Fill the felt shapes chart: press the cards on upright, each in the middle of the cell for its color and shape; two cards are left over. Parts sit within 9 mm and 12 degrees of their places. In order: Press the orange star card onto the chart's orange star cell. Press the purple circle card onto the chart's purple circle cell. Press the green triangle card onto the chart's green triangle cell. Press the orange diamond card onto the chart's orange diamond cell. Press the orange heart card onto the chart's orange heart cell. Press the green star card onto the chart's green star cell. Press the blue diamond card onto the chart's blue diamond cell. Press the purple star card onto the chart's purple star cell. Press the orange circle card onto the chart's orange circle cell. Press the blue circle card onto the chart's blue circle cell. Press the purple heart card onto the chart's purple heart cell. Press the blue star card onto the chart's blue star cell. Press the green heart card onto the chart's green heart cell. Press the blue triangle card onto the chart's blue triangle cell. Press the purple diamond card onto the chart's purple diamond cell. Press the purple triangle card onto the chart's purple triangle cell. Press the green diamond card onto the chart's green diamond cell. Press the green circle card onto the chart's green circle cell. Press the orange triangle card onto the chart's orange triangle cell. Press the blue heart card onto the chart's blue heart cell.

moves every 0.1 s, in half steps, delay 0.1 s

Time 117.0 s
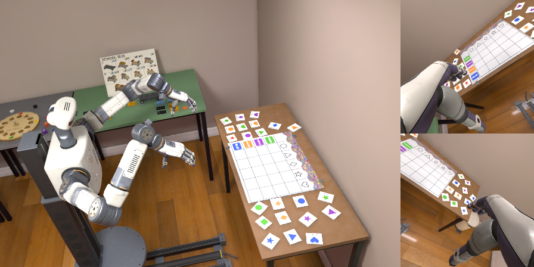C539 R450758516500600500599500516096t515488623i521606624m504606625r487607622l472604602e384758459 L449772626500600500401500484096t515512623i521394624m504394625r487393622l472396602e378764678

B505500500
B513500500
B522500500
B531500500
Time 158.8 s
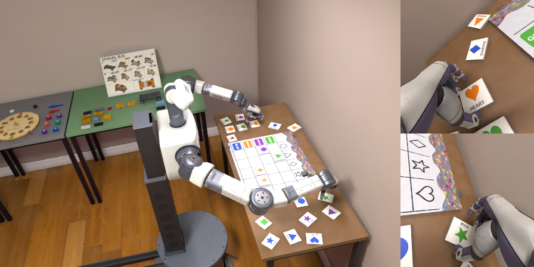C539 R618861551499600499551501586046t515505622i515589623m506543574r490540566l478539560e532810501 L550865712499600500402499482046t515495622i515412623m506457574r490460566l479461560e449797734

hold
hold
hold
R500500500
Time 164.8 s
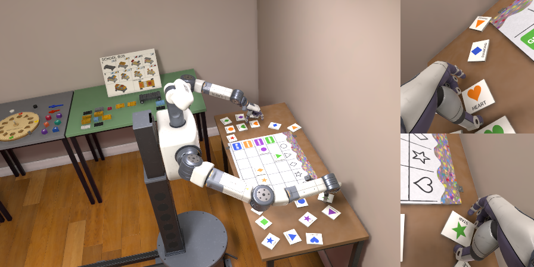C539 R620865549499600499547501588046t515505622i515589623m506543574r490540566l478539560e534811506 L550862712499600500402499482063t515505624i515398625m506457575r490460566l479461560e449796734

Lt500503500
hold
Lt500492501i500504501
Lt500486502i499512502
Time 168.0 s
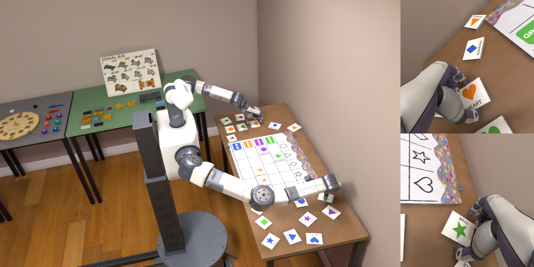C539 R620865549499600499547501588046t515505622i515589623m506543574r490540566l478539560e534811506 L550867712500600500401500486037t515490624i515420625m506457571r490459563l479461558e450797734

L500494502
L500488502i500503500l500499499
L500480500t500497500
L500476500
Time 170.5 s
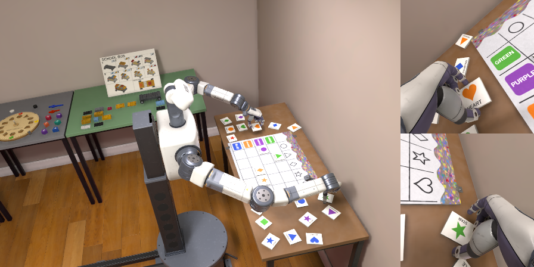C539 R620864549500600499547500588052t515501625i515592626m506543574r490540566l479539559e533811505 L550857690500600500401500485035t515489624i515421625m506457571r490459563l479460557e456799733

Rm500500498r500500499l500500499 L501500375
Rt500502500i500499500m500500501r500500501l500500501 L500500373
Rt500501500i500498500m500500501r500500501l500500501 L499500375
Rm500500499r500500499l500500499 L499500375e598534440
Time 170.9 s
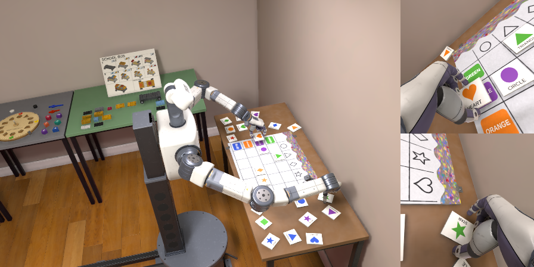C539 R620864549500600499547500588047t515504625i515589626m506543573r490540565l479539559e533811505 L550857666500600500401500485035t515489624i515421625m506457571r490459563l479460557e472805727

Rm500500501r499500500l501500500 L501502377e597530432
Rt500501500i500499500m500500499r500500499l500500499 L499500377e595528423
Rt500500499m500500501r500500501l500500501 L501500377500498500500e591530414
Rt500501500i500499500m500500499r500500499l500500499 L499500377e587528405
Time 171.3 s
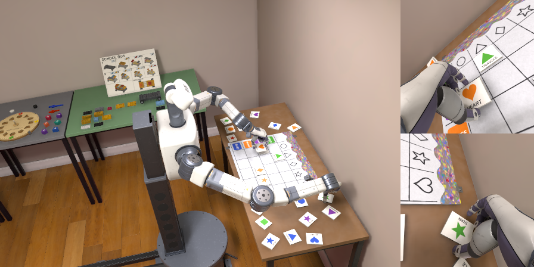C539 R620864549500600499547500588046t515504625i515587626m506543573r490540565l479539559e533811505 L550857641500600500401500485035t515489624i515421625m506457571r490459563l479460557e491811714

Ri500502500m500500501r500500501l500500501 L499500377e583522398
L499500375
L501500377
L499500377
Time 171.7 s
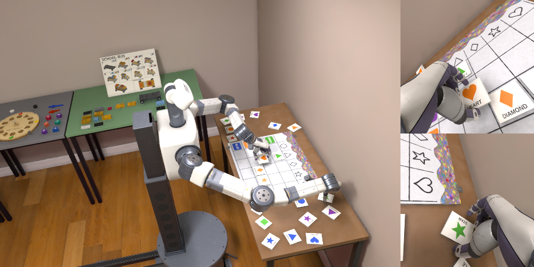C539 R620864549500600499547500588046t515505625i515588626m506543574r490540566l478539559e533811505 L550857617500600500401500484035t515489624i515421625m506457571r490459563l479460557e507816695

L499500377e547510381
L499500377e539504380
L501502375e532502378
L501506377e523500380
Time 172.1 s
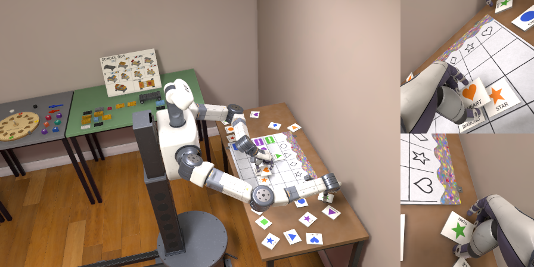C539 R620864549500600499547500588046t515505625i515589626m506543574r490540566l478539560e533811505 L550857593500600500401500484035t515489624i515421625m506457571r490459563l479460557e517819672

L500508389e520482394
L498510407e514478411
R500500500 L500516434e506486438
L499524457
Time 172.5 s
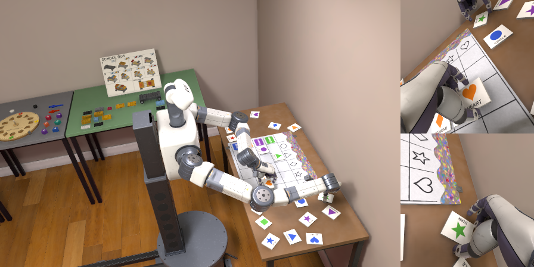C539 R620864549500600500547500588046t515505625i515589626m506543574r490540566l478539560e533811505 L550859571500600501401500484035t515489624i515421625m506457571r490459563l479460557e521816651

L500528480
L499530494
L500520500
hold
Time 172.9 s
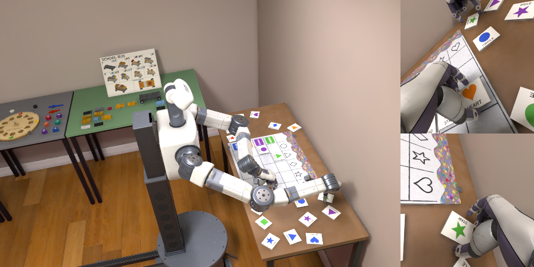C539 R620864549500600499547500588046t515505625i515589626m506543574r490540566l478539560e533811505 L550864565500600500401500484035t515489624i515421625m506457571r490459563l479460557e520818645

hold
hold
R500514500t500508500i500496500 Lt500499500i500501500
R500526500 Lt500499500i500501500
R500524500t500502500i500496500 Lt500502500i500498500
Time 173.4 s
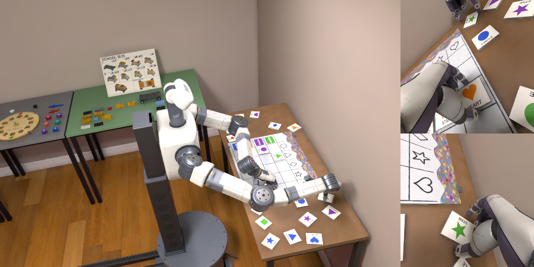C539 R620864549500600499547500588044t515507625i515588626m506543574r490540566l478539560e533811506 L550865566500600500401500484035t515489624i515421625m506457571r490459563l479460557e520818645

R500510500t500502500i500496500 L500496500t500503500i500497500
Ri500496500 L498488500
Ri500496500 L492482498499500504500t500499500i500497500m500500501r500500501l500500501
Rt500501500i500498500 L473484494497500512500t500499500m500500502r500500502
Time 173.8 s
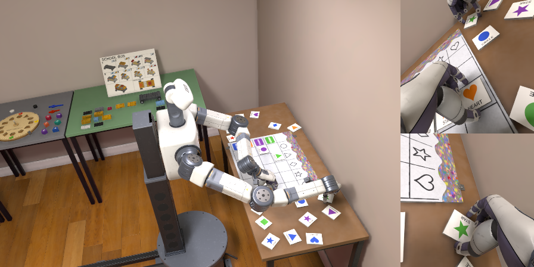C539 R620867549500600500547500588037t515511625i515583626m506543574r490540566l478539560e533812506 L549864566500600500401500484039t515491625i515418625m506457571r490459563l479460557e520818645

R500504500i500498500m500500498r500500498l501500499 L455490490498500520500m500500503l500500502e504492493
R500502500l501500498 L457498490498500518500e506486493
Ri500498500m500500498r500501498 L471506491499500512500r500501501e505486495
R498498498t500502500m500500498l500500498 L487524495l500501501e500498498
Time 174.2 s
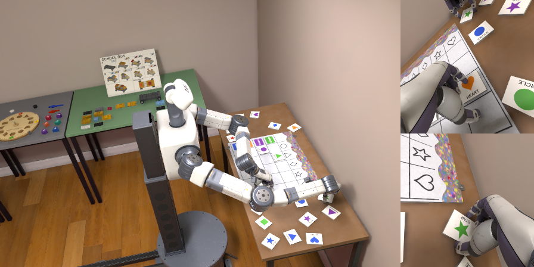C539 R620867549500600500547500588037t515511625i515582626m506543572r490540565l479539559e533812506 L542862564490600499402490484039t515491624i515416625m506457574r490459565l479460559e520817644

R498492498i500498500 L496534499
R500482500i500498500r500500499 L498512502
R504478501i500498500 L498492502
R504484499t500502500 L500486502i501500501
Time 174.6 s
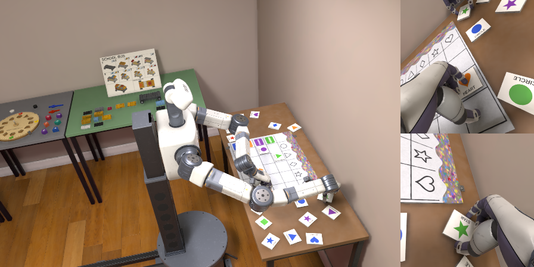C539 R619865549500600499547500588035t515512625i515581626m506543571r490541563l479539557e533812506 L541863563490599498402490484039t515491625i514416625m506457574r490460566l478461560e521816644

L502488500
hold
Ri500498500
hold
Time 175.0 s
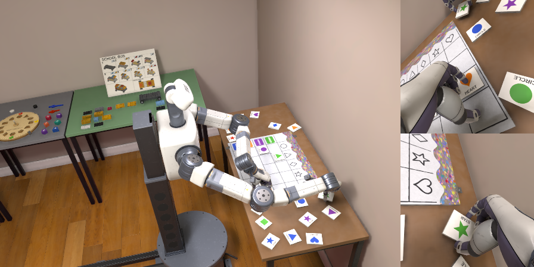C539 R620863549500600500547500588035t515512625i515581626m506543571r490541563l479539557e533811505 L541861564488599499402488484039t515491625i515416626m506457574r490460566l478461560e521815644

R500494502500494500500t500503500 L503494507500496500500t500504500i500495500
R495482505500484500500e507484506 L506484520500492500500e505484513
R489472514500472500500 L510476539500488498500t500504500e513464534
R482474518500464500500i500497500 L516478557500486498500i500499500e512466548
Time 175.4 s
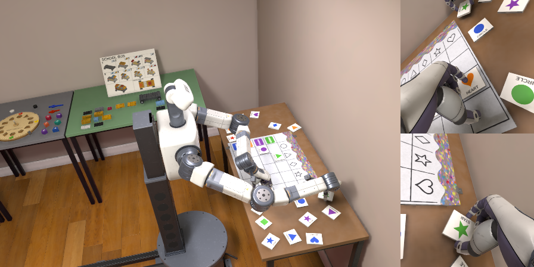C539 R620861549500600500543500590034t515513625i515581626m506543571r490541563l479539557e534810506 L541860565488599498402488482044t515493625i515412626m506457574r490460566l478461560e521814645

R476482525500458500500 L522484575500484498500e506478563
R473490527500456498500t500502499 L526492586500484498500e500490574
R473496531500456498500 L526496592500484498500
R471498530500458500500 L526500594500484498500
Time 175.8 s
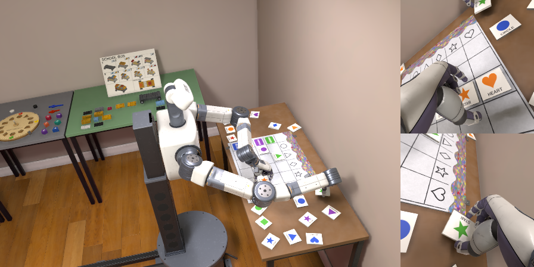C539 R615858554501600500518500598034t515513625i515580626m506543571r490541563l479539557e536807509 L545856578490599497404489472047t515495625i515411626m506457574r490460566l478461560e523809656

R471500530500458500500 L526500594500484498500
R471500530500458500500 L526500594502484498500
R471500530500456498500 L526500594502484498500e481492574
R471500530500456498500 L526500594502482498500e480488571
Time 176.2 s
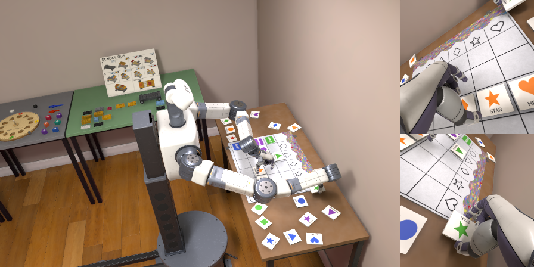C539 R610857560502600500489500599034t515513624i515580626m506543571r490541563l479539557e538807514 L550856597492600496408491462047t515495625i515411626m506457574r490460566l478461560e520809671

R471500528500458500500 L526500594500482498500
R471500530500458500500 L526500594500484498500
R471500530500458500500 L526500594502484498500
R471500530500456500500 L526500592502484498500
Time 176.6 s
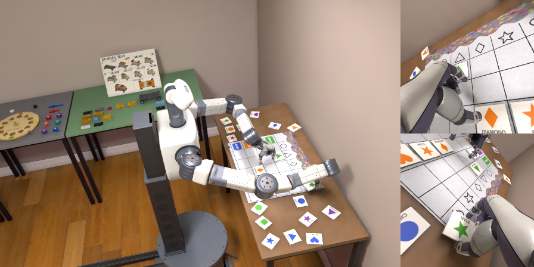C539 R604857565503600501461500592034t515513624i515580626m506543571r490541563l479539557e539807520 L555856615493600496413492452047t515495625i515411626m506457574r490460566l478461560e515808686

R471500530500456500500 L528500594502482498500e468488558
R471500528500456500500 L526502594500484498500e467486556
R471500530500458498500 L526500594500484498500
R471500530502458498500 L526500594502484498500
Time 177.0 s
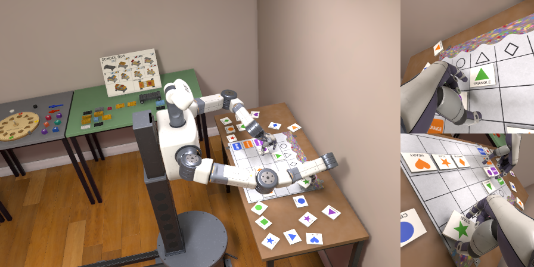C539 R598857571503600502435500576034t515513624i515580626m506543571r490541563l479539557e541806527 L561856633495600496419493442047t515495625i515411626m506457574r490460566l478461560e509806697

R471500530502458500500 L526500592502482498500
R471500528500458500500 L526500592502482498500
R471500530500456500500e505490532 L528500594502484498500e467488538
R471500530500456500500 L527500596503484497500e470488534
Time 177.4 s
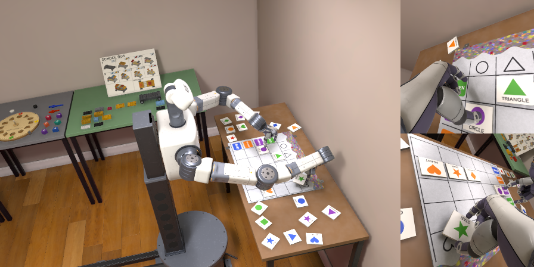C539 R593857577503600504416500555034t515513624i515580626m506543571r490541563l479539557e541806533 L566856651496600497426495433047t515495625i515411626m506457574r490460566l478461560e502805706

R471500530502456500500 L526500594503484497500e473486531
R471500530502458500500 L526500594502482498500e473494527
R473502529502458500500 L526500592500484498500e475504521
R473504529500458500500e502490529 L526500592500484498500e475502519
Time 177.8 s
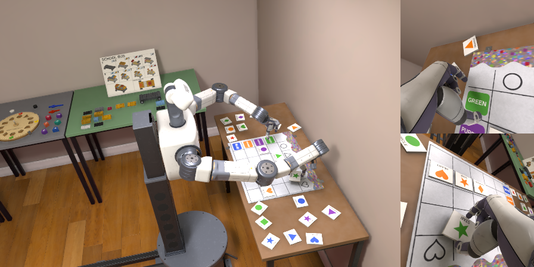C539 R587857583502600506404500528034t515513624i515580626m506543571r490541563l479539557e542805538 L571856670497600498434497425047t515495625i515411626m506457574r490460566l478461560e497803712

R473506529500456500500e501488531 L526502594502484498500
R476508525502458500500e500492527 L526504592502484498500
R482514518502464500500e502494527 L523510587502482498500
R487520511500470500500e499496522 L522514577502482498500
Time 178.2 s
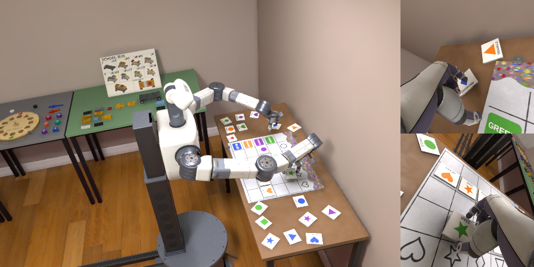C539 R582858589500600507400500499034t515513624i515580626m506543571r490541563l479539557e542803544 L576857688498600498442498418047t515495625i515411626m506457574r490460566l478461560e493803715

R492526508500480500500 L517524559502486498500
R497530503 L513536542502490498500
R500526502 L507534522502494498500
R500514498 L502520509
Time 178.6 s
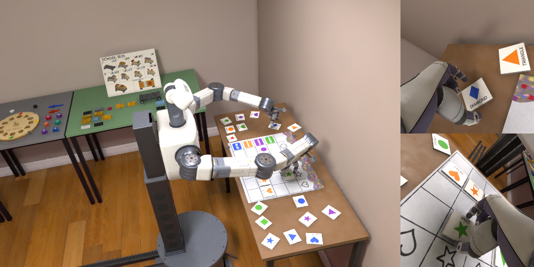C539 R580863591499600507401500484034t515513624i515580626m506543571r490541563l479539557e542804548 L580861701499600499451499413047t515495625i515411626m506457574r490460566l478461560e492804715

L500506502500498498500
hold
R500500500
Rt500502500i500498500 L500502500t500496500i500504500
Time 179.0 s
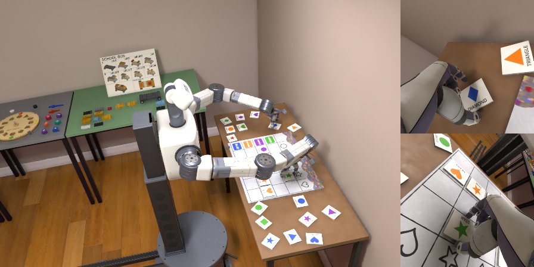C539 R580865590499600507401500484034t515512624i515580626m506543571r490541563l479539557e541804548 L580864702500600500452500412047t515495625i515411626m506457574r490460566l478461560e492805715

Rt500501500i500499500 L500514498
Rt500499500i500501500 L500524498t500496500i500504500
Rt500497500i500503500 L500522498t500496500i500504500
R500496500t500497500i500503500 Li500504500
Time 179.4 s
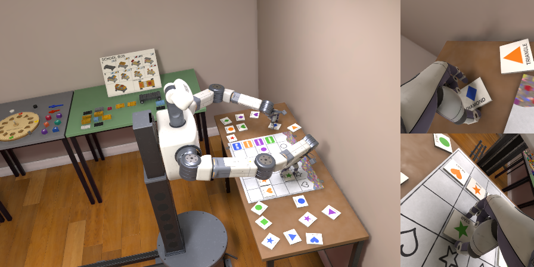C539 R580865590499600507401500484035t515512624i515581626m506543571r490541563l479539557e541805548 L580866702500600500452500412041t515492625i515415626m506457574r490460566l478461560e492806715

R504488501 L500504500t500497500i500504500
R510480502501500496500t500499500m500500502r500500502l500500502 Lt500501500i500500499
R530484505503500488500m500500503 Lt500498500i500502500m500500499r500500499l501500499
R546490504502500480500r500500502 L500502500i500502500m500500498r500500498l501500498
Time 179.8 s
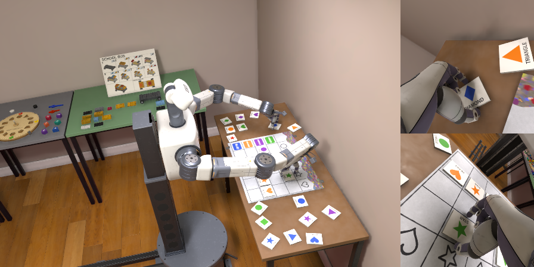C539 R581863591500600507401501484039t515509624i514584626m506543571r490540563l479539557e542803548 L580867702500600500452500412038t515490625i515418625m506457574r490460566l478461560e492807714

R546498504502502482500l500500501 Li500503500
R530506503501500488500m500500501r500500501 L500500502t500498500m500500498r500499498
R514524501501500494500 L500496500t500498500l500499499
R504534501 L500490500t500497500i500502500
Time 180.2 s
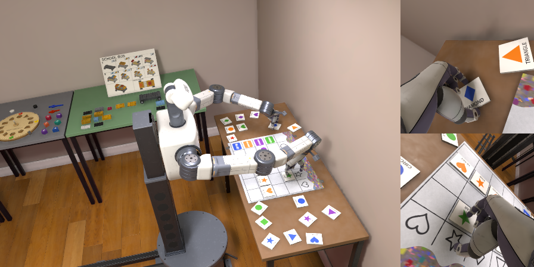C539 R588862591510599509402511485040t515509624i514584626m506543574r490540565l478539559e542801552 L580867702500600500452500412036t515489624i515419625m506456572r490460564l479461558e493806714

R502514500i501500500 L500482500i500502500
R503494503 L502478500i500503500
R506490501 L506484501
R502490500
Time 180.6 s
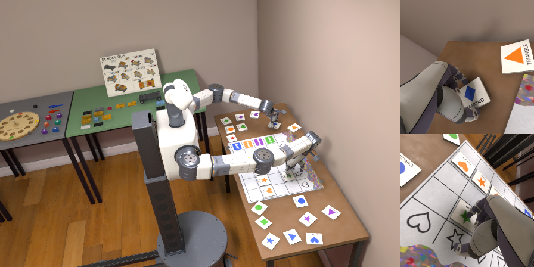C539 R589862591510599509402512485039t515509624i515584625m506543574r490540566l478539559e541801553 L580864702500600500452500412035t515488625i515420625m506456571r490459563l479460557e492805715

Lt500497500
hold
L500502500
hold
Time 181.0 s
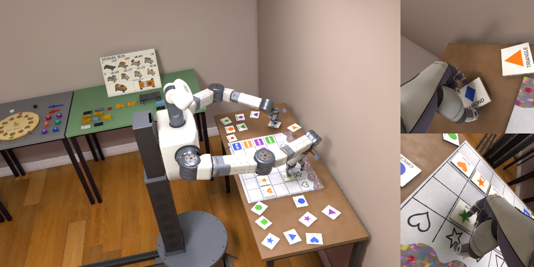C539 R589861591511599509402513485040t515509624i515584625m506543574r490540566l478539559e542801551 L580863702500600500452500412035t515488625i515420625m506456571r490459563l479460557e492805715

hold
L498502500
hold
hold
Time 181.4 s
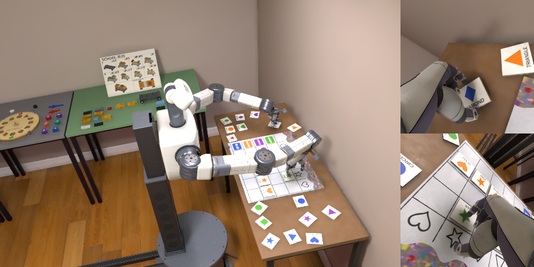C539 R589861591511599509402513485040t515509624i515584625m506543574r490540566l478539559e542801551 L580863702500600500452500412035t515488625i515420625m506456571r490459563l479460557e492805715

hold
R500488490500508502500t500496500i500504500 L493486486500506500500
R501478478500516502500 L484474470500514500500
R501474461500522502500e508490444 L473470447500520500500
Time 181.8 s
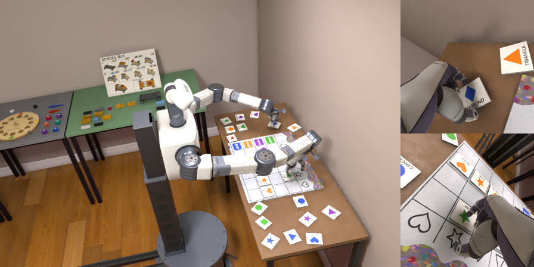C539 R589860591511599508401512488043t515507624i515586626m506543574r490540566l478539559e542801551 L579862701500600500450500413035t515488625i515420625m506456571r490459563l479460557e492805715

R499480449498524502500e507492434 L463478428500522500500
R502488437497528503500i500501500e502496429 L454486414500524500500
R501496431499528504500 L448494404500524502500
R502500427499528504500 L445498399500524502500e502500498
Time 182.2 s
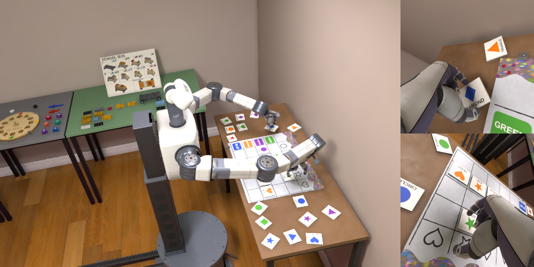C539 R589856580511599505401510505046t515505624i515588625m506543574r490540566l478539559e543799539 L572858686500600500437500422035t515488625i515420625m506456571r490459563l479460557e490804717

R502500427499528504500 L445500397500524502500e510502492
R503500425499528504500 L445500397500524500500e515502489
R501500424499528504500 L445502397500524500500
R500500426499526504500 L447500400500524502500
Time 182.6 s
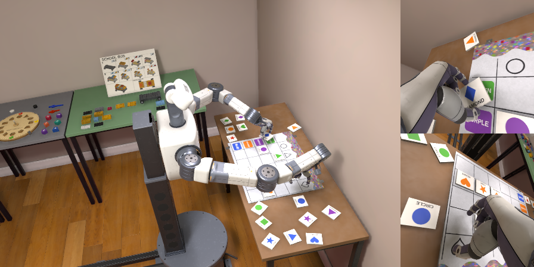C539 R590856565509600503403508523046t515505624i515588625m506543574r490540566l478539559e542800525 L561858666500600500426500433035t515488625i515420625m506456571r490459563l479460557e491804716

R502500427499526504500 L447500400500524502500
R502500427499528504500 L447500400500524502500
R502500427499528504500 L445502399500524500500
R502500427499528504500e483496449 L445500397498524500500e539512455
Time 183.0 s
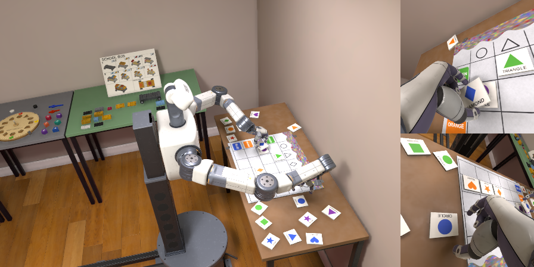C539 R590856551507600501409506541046t515505624i515588625m506543574r490540566l478539559e539801513 L550858647500600501416500446035t515488625i515420625m506456571r490459563l479460557e496807711

R503502425501528504500e482494453 L445500397500524500500
R503500425501528504500 L447500398500524502500
R500502426501526504500 L445502399500524502500
R500504426499526504500 L445502399500524500500
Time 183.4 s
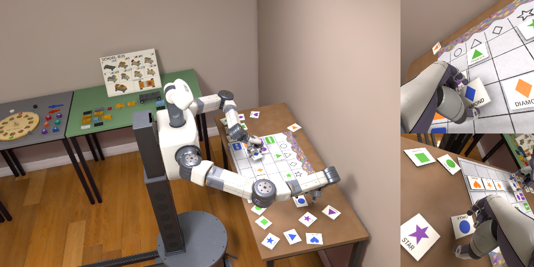C539 R590856537504600500418503557046t515505624i515588625m506543574r490540566l478539559e535801504 L540858627500600500408500460035t515488625i515420625m506456571r490459563l479460557e504810701

R502508427499528504500 L446504402500524500500e546506422
R502512435502528502500 L453508409500524500500e547486429
R502518445502526502500 L460510423500522502500e536488438
R501530459500522502500 L471518446500518502500e520502457
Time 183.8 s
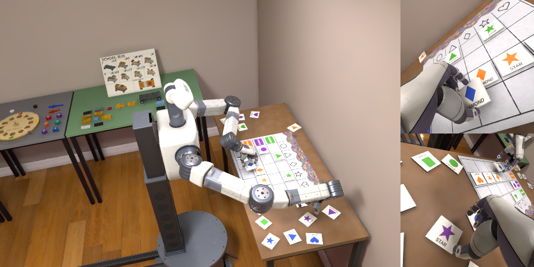C539 R590858523501600500430501571046t515505624i515588625m506543574r490540566l478539559e532802498 L530859609500600501403500476035t515488625i515420625m506456571r490459563l479460557e513812687

R502536474500516502500 L481524467500514500500
R501528488 L491530484498508500500
L497530493
L500520500
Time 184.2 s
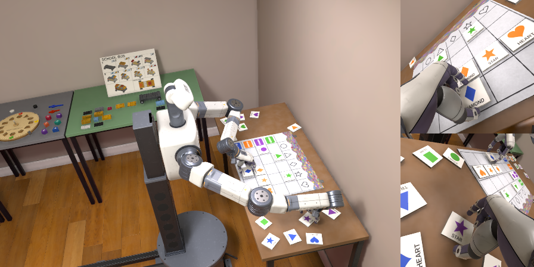C539 R590864518500600500437500578046t515505624i515588625m506543574r490540566l478539559e530804496 L526863602500600500401500484035t515488625i515420625m506456571r490459563l479460557e516813680

hold
hold
hold
hold
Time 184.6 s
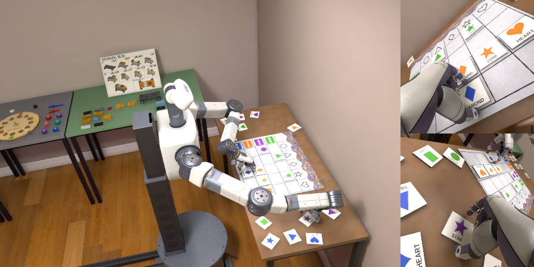C539 R590864518500600500437500578046t515505624i515588625m506543574r490540566l478539559e530804496 L526865602500600500401500484035t515488625i515420625m506456571r490459563l479460557e515815680

hold
hold
hold
L502498500
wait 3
